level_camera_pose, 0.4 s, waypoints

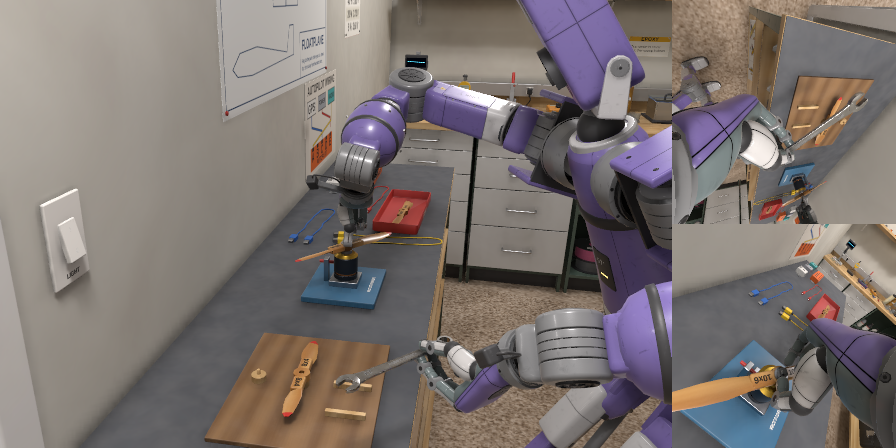R 28 479 1178, -1 100 0, 4 0 100, 10, tips 17 29 106, 17 65 108, 6 43 73, -10 41 66. L 122 434 692, -53 0 84, 0 -100 0, 0, tips 16 -40 124, 24 -54 125, 6 -53 124, -10 -38 58. Base. Camera 583, 0 35 94, 100 -1 0
R507620544499600500504500600010t500500500i500500500m500500500r500500500 L531608423447500584500400500000t500500500i500500500m500500500r500500500 B500500500

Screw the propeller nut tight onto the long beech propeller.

R507614544500600500504500600010t499499501m500500501 L531608423447500584501400500000t502475489i497512495m499511494
